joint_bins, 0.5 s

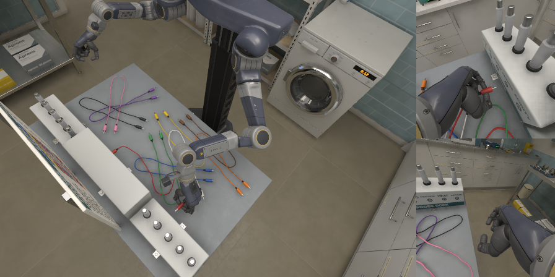R joints 100 56 -76 114 55 -71 46, 440 -400 127, 24 34 -91, 82 -58 0, 14, tips 17 26 106, 18 67 107, 6 43 74, -10 40 66, -21 39 59. L joints 51 59 -75 80 21 -89 120, 596 376 46, 42 -13 -90, -1 -99 14, 3, tips 18 -34 106, 19 -58 108, 6 -45 62, -10 -44 55, -22 -42 51. Torso joints 582. Base. Camera 732 521 982, -41 -26 -88, -67 73 10

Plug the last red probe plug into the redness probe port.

128 128 128 128 128 128 128 38 128 128 128 128 128 128 128 128 128 128 128 128 128 128 128 125 128 129 125 127 128 130 0 128 128 128 128 128 128 128 128 128 128 128 128 128 128 128 128 128 128 128
